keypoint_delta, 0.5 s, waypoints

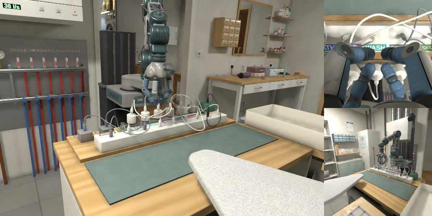R -11 222 887, 0 100 0, -98 0 18, 22, tips 0 -20 157, 20 0 157, 0 20 157, -20 0 157. Base. Camera 1180, 1 28 96, 100 -4 0

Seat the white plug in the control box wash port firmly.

R513558495505499498496500500t500500500i500500500m500500500r500500500 B500500500
